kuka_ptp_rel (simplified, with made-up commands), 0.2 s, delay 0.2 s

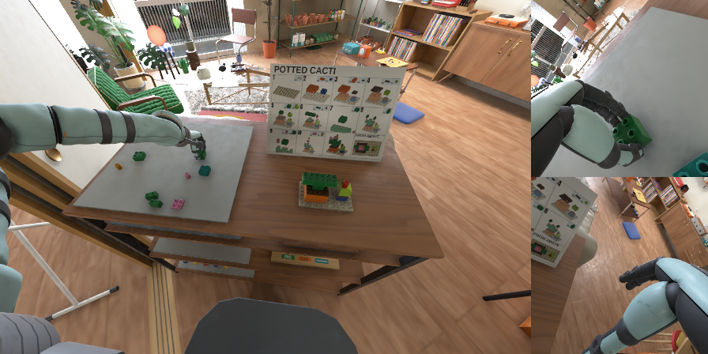R joints 112 97 -66 107 -132 123 -164, 449 -367 377, -8 3 -100, 90 -42 -8, 81, tips 13 -10 103, 18 89 104, 3 90 105. L joints 94 69 -107 91 72 -41 78, 609 314 36, 0 0 -100, -100 -5 0, 27, tips 13 -17 104, 20 -57 105, 5 -57 105. Torso joints 231. Base. Head 7 43. Camera 148 10 499, 62 9 -78, 12 -99 -2

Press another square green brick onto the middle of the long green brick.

R: PTP_REL {A1 -0.03, A2 -0.03, A3 -0.02, A4 -0.08, A5 0.00, A6 -0.04, A7 -0.02}
L: PTP_REL {A1 3.39, A2 0.85, A3 0.78, A4 3.06, A5 2.96, A6 -4.45, A7 1.42}
L: GRIP(11.4)
L: SET_index({index_x -0.8, index_y 1.0, index_z 0.0})
L: SET_middle({middle_x 0.5, middle_y 1.4, middle_z 0.3})
